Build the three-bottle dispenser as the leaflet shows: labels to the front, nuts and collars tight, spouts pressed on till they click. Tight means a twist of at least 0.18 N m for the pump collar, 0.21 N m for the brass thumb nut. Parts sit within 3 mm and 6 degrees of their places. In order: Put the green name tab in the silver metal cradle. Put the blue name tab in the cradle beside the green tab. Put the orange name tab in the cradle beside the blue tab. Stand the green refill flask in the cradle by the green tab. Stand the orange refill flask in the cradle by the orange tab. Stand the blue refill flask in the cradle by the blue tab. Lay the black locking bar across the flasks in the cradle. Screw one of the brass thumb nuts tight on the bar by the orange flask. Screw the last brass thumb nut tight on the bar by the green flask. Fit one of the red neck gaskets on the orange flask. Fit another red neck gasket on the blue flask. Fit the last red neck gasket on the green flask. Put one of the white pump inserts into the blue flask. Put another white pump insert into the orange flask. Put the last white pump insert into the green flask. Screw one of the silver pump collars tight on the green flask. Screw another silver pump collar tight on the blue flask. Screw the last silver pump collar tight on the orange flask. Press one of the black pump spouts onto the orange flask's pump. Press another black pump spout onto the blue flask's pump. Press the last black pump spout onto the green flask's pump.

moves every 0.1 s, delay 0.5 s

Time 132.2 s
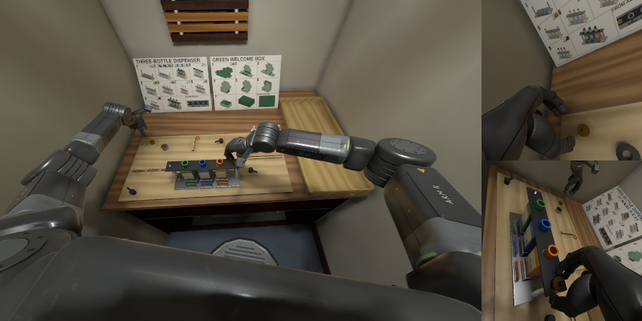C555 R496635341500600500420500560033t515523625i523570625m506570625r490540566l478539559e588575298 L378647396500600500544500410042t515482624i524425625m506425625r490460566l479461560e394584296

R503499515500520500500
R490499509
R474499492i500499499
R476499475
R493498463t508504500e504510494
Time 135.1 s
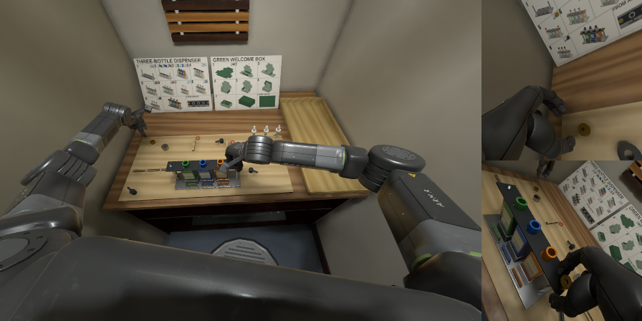C555 R498634338499600500444499583038t516523624i525574626m507578626r490540566l478539559e590580296 L378647396500600500544500410042t515482624i524425625m506425625r490460566l479461560e395584296

R513499492500478500500t509508500
R515500499500476500500
R507500500500481501500t500501500
R503500500500490501500
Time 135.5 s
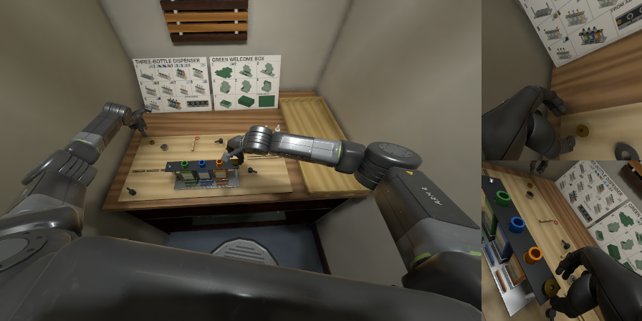C555 R493635343501600500445501583037t505518624i524570625m506570625r490540566l478539559e581579298 L378647395500600500544500410042t515482624i524425625m506425625r490460566l479461560e394584295

R500499498500497500500t499499500
R500499498i500499500
hold
R502499500500503500500
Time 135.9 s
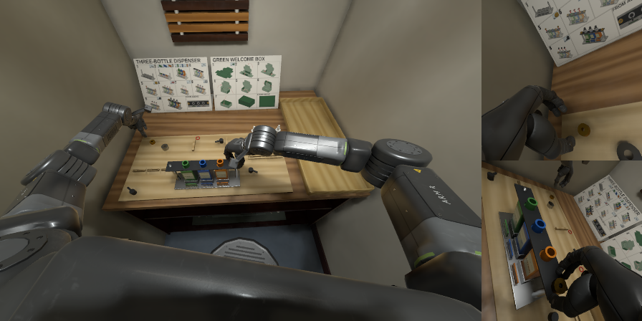C555 R496635341500600500423500564032t516524624i524571625m506570625r490540566l478539559e588575298 L378647396500600500544500410042t515482624i524425625m506425625r490460566l479461560e394584296

R507499502500519500500i500500501
R511498507500534500500
R507498512501528500500
R497499515
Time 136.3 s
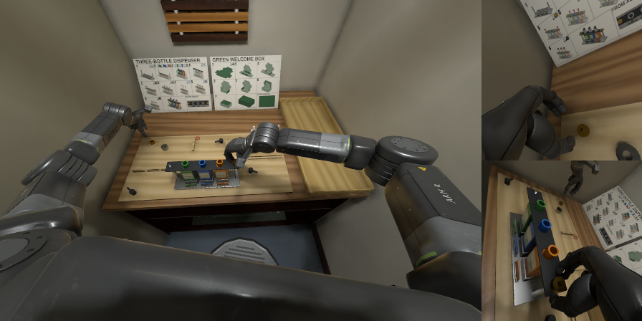C555 R496635341500600500420500560033t515523624i524571625m506570625r490540566l478539559e588574298 L378647396500600500544500410042t515482624i524425625m506425625r490460566l479461560e394584296

R481499501
R472499483500500500500i500500499
R485498468e494510498
R503498464t512505501
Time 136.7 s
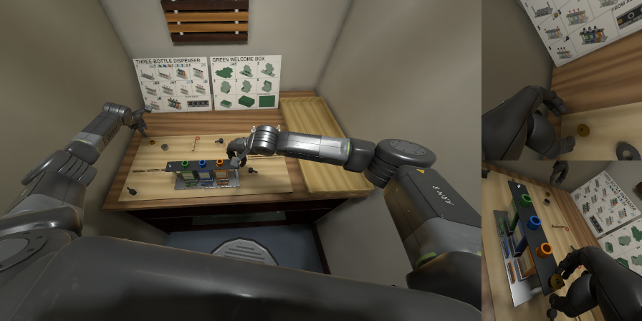C555 R498635343500600500441500581033t515523624i524571626m506570625r490540566l478539559e587577297 L378647396500600500544500410042t515482624i524425625m506425625r490460566l479461560e394584296

R525499483t509506500
R534499510t502502500i500499500
R521501528
R501501532t498499500m499488498
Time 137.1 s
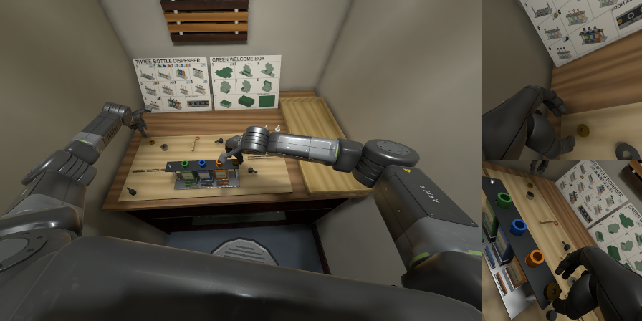C555 R492635342501600500445500584039t503517624i524572626m506570625r490540566l478539559e581579298 L378647395500600500544500410042t515482624i524425625m506425625r490460566l479461560e394584295

R477499512i498495500m500496500
R467498487m500499500
R482498469t502501500m500501500
R503498464t509505501
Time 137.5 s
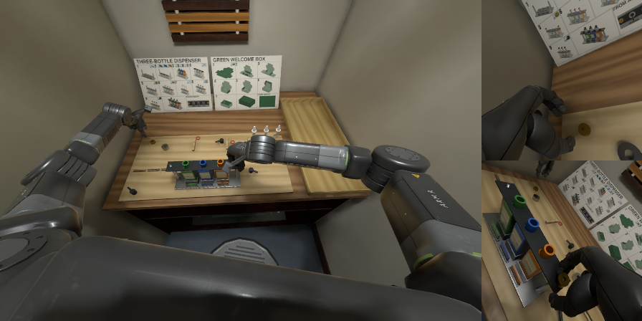C555 R499635339499600500444499583038t517524624i526576626m507576626r490540566l478539559e590578296 L378647396501600500544500410042t515482624i524425625m506425625r490460566l479461560e395584296

R526499484t508506500i501493499m500501500
R535499511t502501500
R521501528
R501501532m499488498
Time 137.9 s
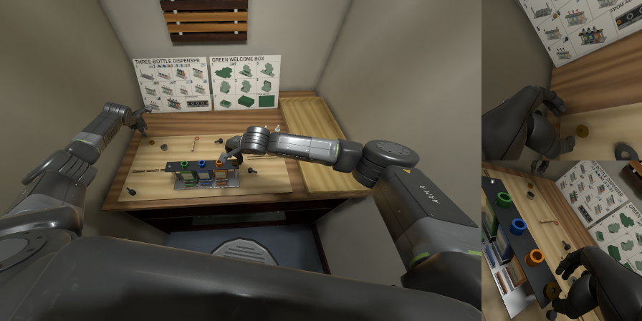C555 R492635342501600500445500584038t504517624i523572626m506569625r490540566l478539559e581579298 L378647395500600500544500410042t515482624i524425625m506425625r490460566l479461560e393584295

R477499512i498495499m500496499
R468499487m500499500
R482498470m500502500
R502498466t509505500i500501500
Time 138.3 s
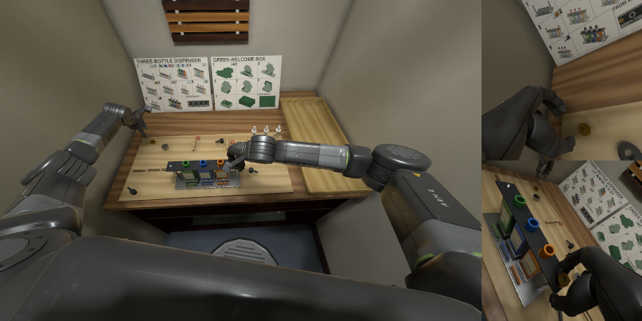C555 R499635339499600500444499583038t516523625i527576626m507576626r490540566l478539559e590578296 L378647396500600500544500410042t515482624i524425625m506425625r490460566l479461560e395584296

R524499484t509506499i501494499m500501500
R535499511t502502500
R521500527t501500500m499493499
R501500529m499490498e487499506
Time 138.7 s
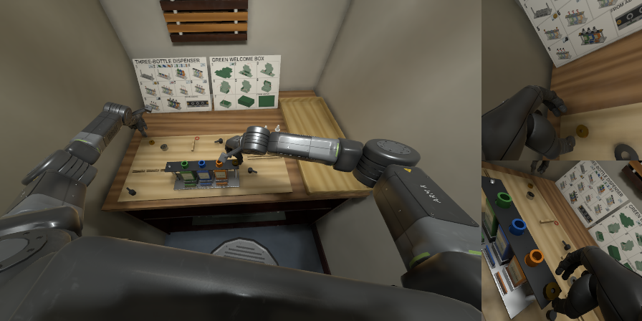C555 R492635342501600500445501584038t503518624i524571625m506569625r490540566l478539559e581578298 L378647395500600500544500410042t515482624i524425625m506425625r490460566l479461560e393584295

R477499509t499499500i498496499m500497499
R468499486i499499500m500501500
R482498471m500501500
R501498467t508504501
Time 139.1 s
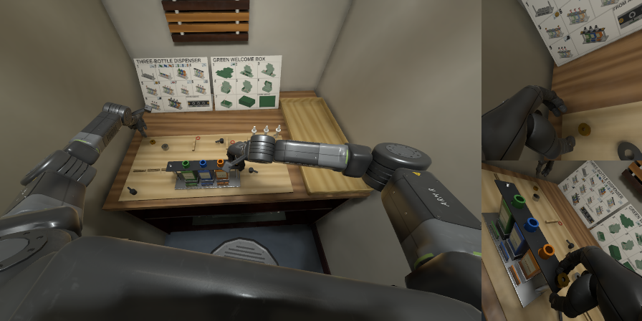C555 R500635339500600500444500583037t516524624i526576626m507575626r490540566l478539559e590577297 L378647396500600500544500410042t515482624i524425625m506425625r490460566l479461560e395584296

R526499490t506504500
R533500510500499500500t502501500
R517501515500491500500
R497501510500483499500m499491498
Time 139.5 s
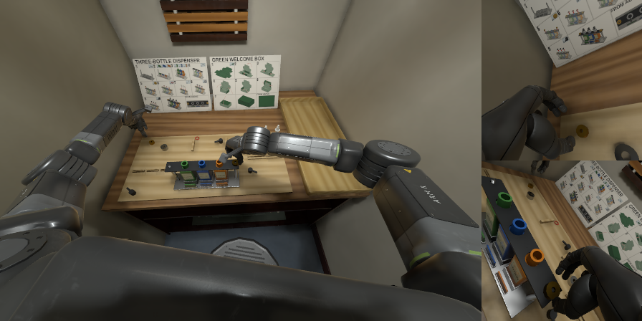C555 R492635341500600500445501583038t506518624i523571625m506570625r490540566l478539559e581579298 L377647395500600500544500410042t515482624i524425625m506425625r490460566l479461560e394584295

R489500503500477500500i498494499m500497500
R493500499500477500500m500500501
R499499499500486500500i500499500m500501500
R501499499500494500500
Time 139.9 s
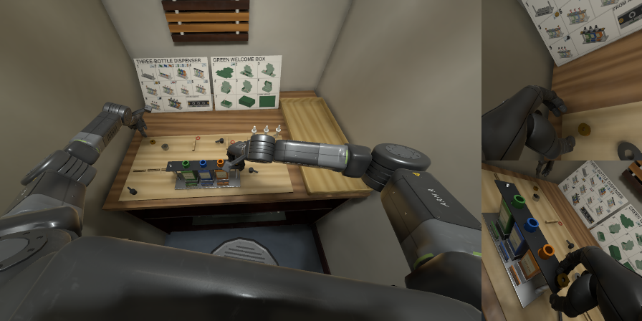C555 R499635339499600500442500582038t515523624i526576626m507575626r490540566l478539559e591577296 L378647396500600500544500410042t515482624i524425625m506425625r490460566l479461560e395584296

Ri501500500
Ri501501500
hold
R503499500500511500500
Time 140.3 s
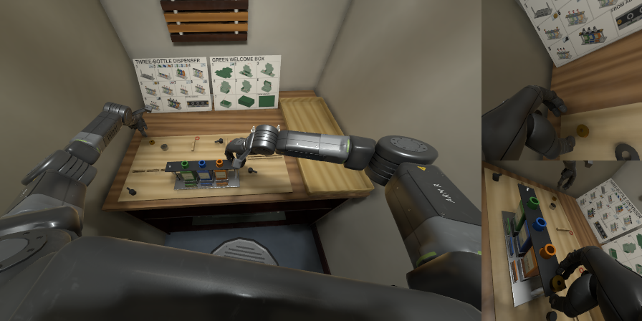C555 R496635340500600500421500561032t515523624i523570625m506569625r490540566l478539559e588573298 L378647396500600500544500410042t515482624i524425625m506425625r490460566l479461560e394584296

R508499503500529500500
R509498509500533500500i500501501
R504498516500520501500
R490498510500506500500
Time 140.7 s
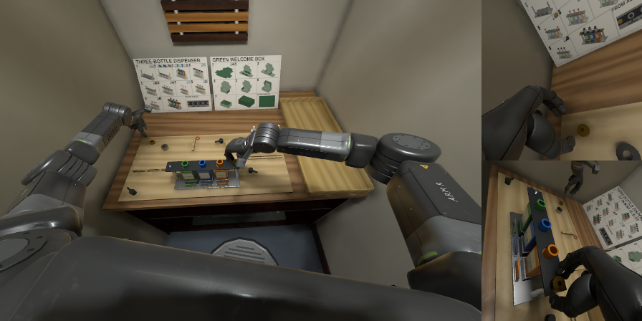C555 R496635341500600500420500559032t515523624i524570625m506571625r490540566l478539559e588572298 L378647396500600500544500410042t515482624i524425625m506425625r490460566l479461560e394584296

R474499493
R476498475501500500500
R493498463t508504500i500500499e504510495
R515498473t510508500i500498499e520506490
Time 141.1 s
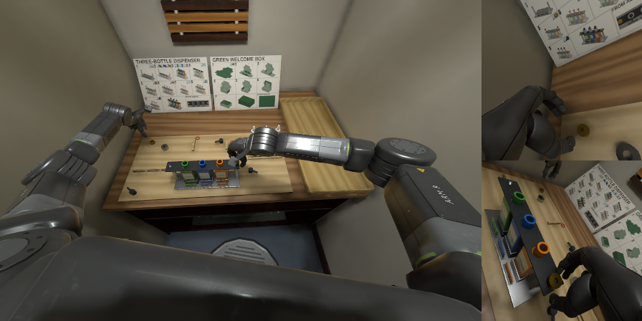C555 R498635343500600500443500582033t515523624i524571626m506571625r490540566l478539559e587576298 L378647396500600500544500410042t515482624i524425625m506425625r490460566l479461560e394584296

R534499499t503503500e528498489
R529500521t501500500
R510501532t500499500m499489498
R490500525m499492499
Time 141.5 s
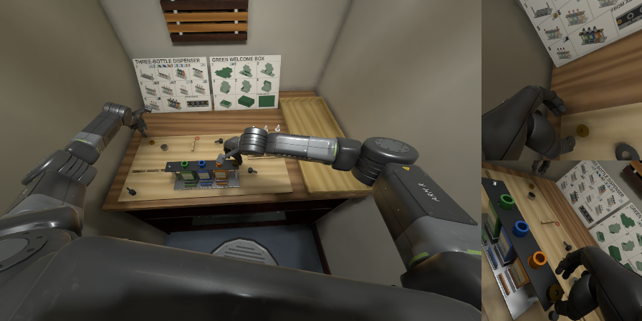C555 R491635340500600500445500584040t510518624i524576626m506571625r490540566l478539559e582578298 L378647395500600500544500410042t515482624i524425625m506425625r490460566l479461560e394584295

R469498499i499498500m500499500
R473498477
R492498464
R515498473t510507501i500499500
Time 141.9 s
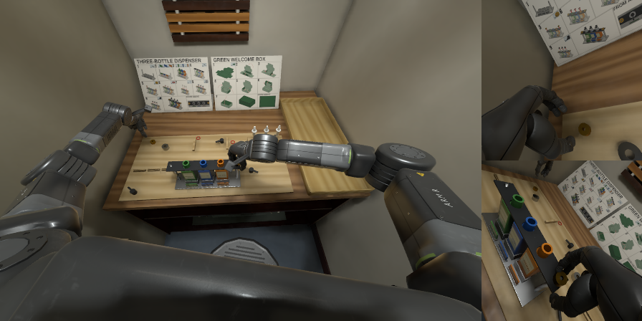C555 R500635341500600500445500583036t516523624i525575626m506573625r490540566l478539559e589577297 L378647396500600500544500410042t515482624i524425625m506425625r490460566l479461560e395584296

R535499499t503503500
R530500521t501501500
R511501531m498488498
R491501523t499499500i497494499
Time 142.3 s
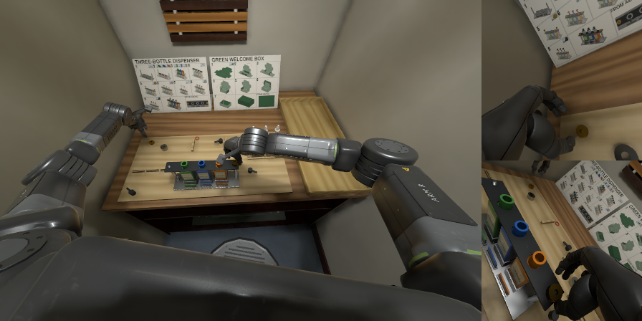C555 R491635339500600500445500583037t510519624i524571626m506570625r490540566l478539559e582578298 L378647395500600500544500410042t515482624i524425625m506425625r490460566l479461560e394584295

R469499498m500499500
R472498477i500499500
R491498466t506503500
R514498476t509506500m500501500
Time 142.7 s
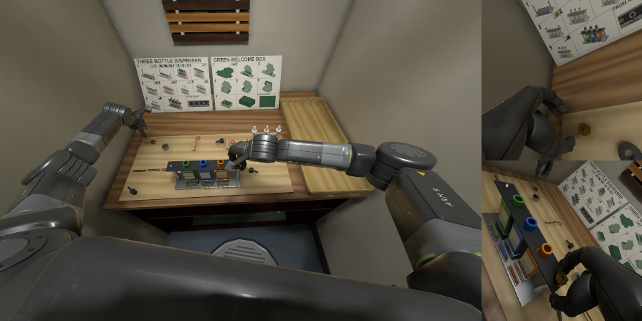C555 R501635341500600500445500583035t516524624i525575626m507573626r490540566l478539559e590576297 L378647396500600500544500410042t515482624i524425625m506425625r490460566l479461560e395584296

R534499501i500499500
R530500521t500501500
R512501530m499490498
R490500521i498495499
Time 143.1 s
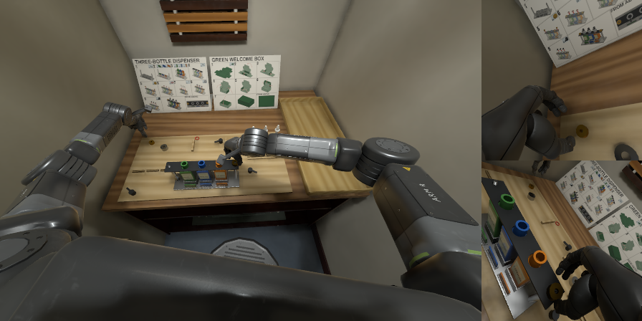C555 R491635339500600500445500584037t511519624i523573626m506570625r490540566l478539559e582578298 L378647395500600500544500410042t515482624i524425625m506425625r490460566l479461560e394584295

R469499497i499498499m500499500
R475498483501495500500
R497498484500485500500t507503500i500501500m500501500
R511499490500478501500t513505501
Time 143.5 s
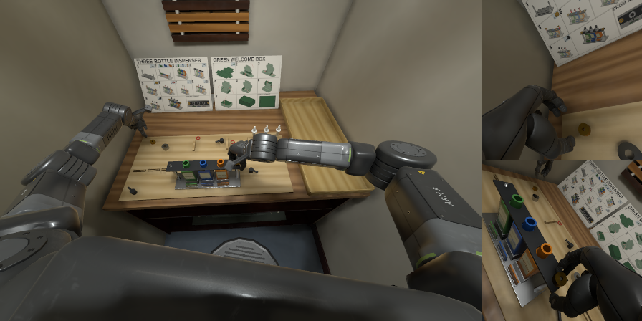C555 R500635341500600500445500583035t515523624i525574626m506573626r490540566l478539559e589576298 L378647396500600500544500410042t515482624i524425625m506425625r490460566l479461560e395584296

R513499498500476500500t507505500e516490497
R507500499500481501500t501501500e506493500
R503500500500490501500e501496501
Rt498499500
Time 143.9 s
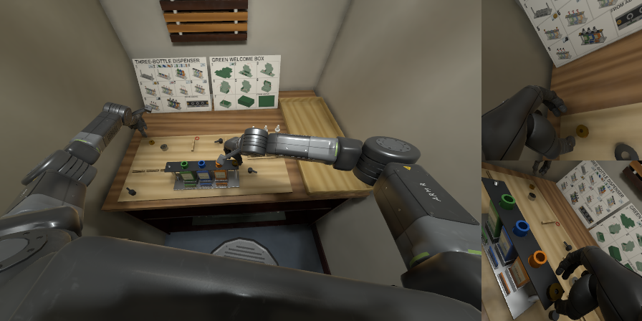C555 R492635341500600500441500581037t508518624i523570625m506570625r490540566l478539559e583575299 L378647395500600500544500410042t515482624i524425625m506425625r490460566l479461560e394584295

Ri500499500
hold
hold
hold
